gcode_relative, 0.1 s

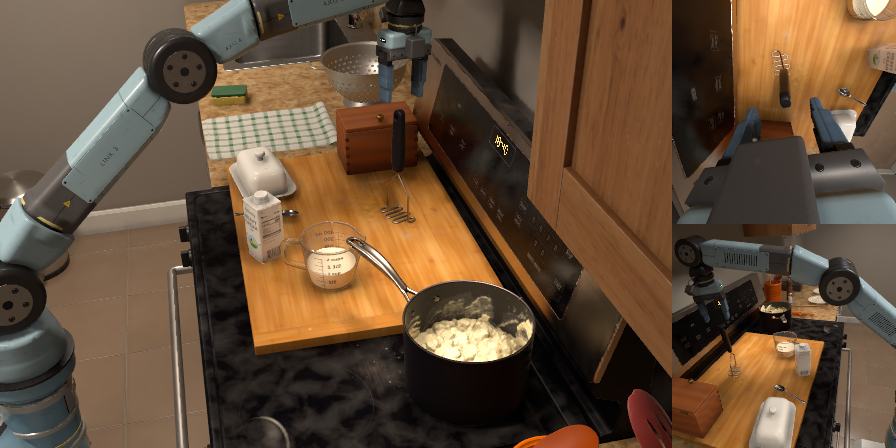R 934 160 287, -7 -8 -99, -94 -34 10, 64. Camera 536 -1292 941, 15 83 -53, 98 -20 -4

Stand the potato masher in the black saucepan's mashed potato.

G91 G1 X-1.9 Y-1.1 Z-8.0
